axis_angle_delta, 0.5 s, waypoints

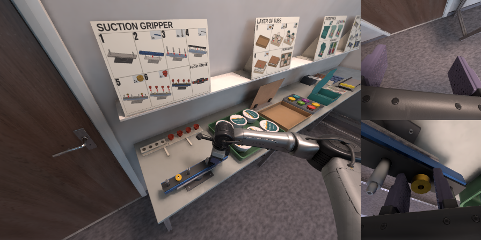R 462 -325 98, 0 0 -100, 70 -71 0, 37. L 293 457 370, 62 -4 -79, -34 -91 -22, 94. Base. Head -24 42. Camera 236 -34 635, 68 -30 -67, -41 -91 0

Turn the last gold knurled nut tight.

right position: 0.1 0.0 0.1; rotation: 0.00 0.00 1.00 68.2
left position: 0.0 0.0 0.0
base: 0.0 0.0 0.0
head: 0.9 0.2
